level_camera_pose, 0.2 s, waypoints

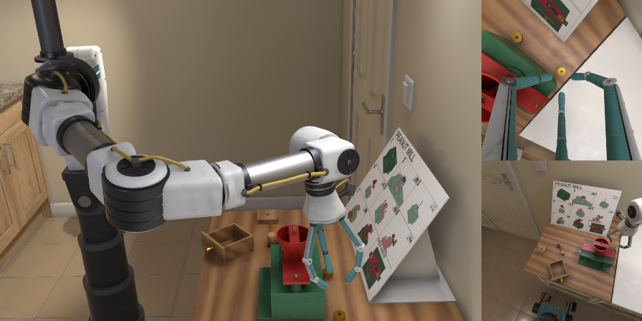R 156 666 904, 13 99 -3, 15 -5 -99, 45, tips 0 -30 199, 25 14 200, -25 14 199. Camera 779, -2 40 92, 100 6 0
R539666476513599497515495401045t500500500i500500500m500500500

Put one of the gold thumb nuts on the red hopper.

R540669476512599497515496401046
